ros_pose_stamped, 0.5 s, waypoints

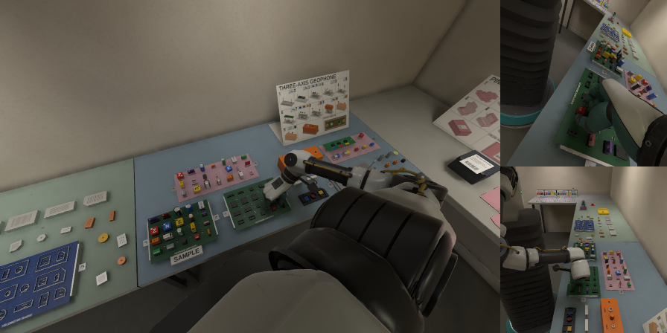R 248 -355 32, -15 10 -98, 36 93 4, 7, tips 16 30 124, 16 60 126, 7 45 63, -10 43 56, -22 42 51. Base. Head -41 52. Camera 47 -56 737, 47 -41 -78, -66 -75 0
pose: {position: {x: 0.2482, y: -0.3551, z: 0.0321}, orientation: {x: -0.179, y: -0.980, z: -0.038, w: 0.082}}
gripper: {position: 0.0073}
thumb: {thumb_x: 0.0159, thumb_y: 0.0304, thumb_z: 0.1236}
index: {index_x: 0.0162, index_y: 0.0605, index_z: 0.1256}
middle: {middle_x: 0.0068, middle_y: 0.0450, middle_z: 0.0627}
ring: {ring_x: -0.0097, ring_y: 0.0434, ring_z: 0.0559}
little: {little_x: -0.0221, little_y: 0.0421, little_z: 0.0508}
base: {forward: 0.0000, left: 0.0000, turn_left: 0.000}
head: {pan: -0.720, tilt: 0.900}

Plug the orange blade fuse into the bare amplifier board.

pose: {position: {x: 0.3189, y: -0.3684, z: 0.0871}, orientation: {x: -0.351, y: -0.933, z: -0.053, w: 0.069}}
gripper: {position: 0.0064}
thumb: {thumb_x: 0.0150, thumb_y: 0.0314, thumb_z: 0.1245}
index: {index_x: 0.0152, index_y: 0.0624, index_z: 0.1256}
middle: {middle_x: 0.0068, middle_y: 0.0439, middle_z: 0.0681}
ring: {ring_x: -0.0097, ring_y: 0.0401, ring_z: 0.0613}
little: {little_x: -0.0212, little_y: 0.0399, little_z: 0.0570}
base: {forward: -0.0001, left: 0.0001, turn_left: 0.000}
